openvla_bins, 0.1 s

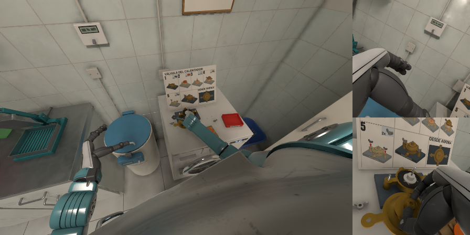R 54 27 795, -29 44 85, 48 -70 53, 7, tips 17 31 107, 18 61 109, 7 44 63. L -234 68 444, 46 -45 77, 85 48 -23, 96, tips 15 12 123, 21 -106 124, 4 -106 125. Base. Camera 725, 0 -62 -78

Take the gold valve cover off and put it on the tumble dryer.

125 141 129 128 128 128 0 128 128 128 128 128 128 128 128 128 128 128 128 128 128 128 255 128 128 128 128 128 128 128 128 128 128 128 128
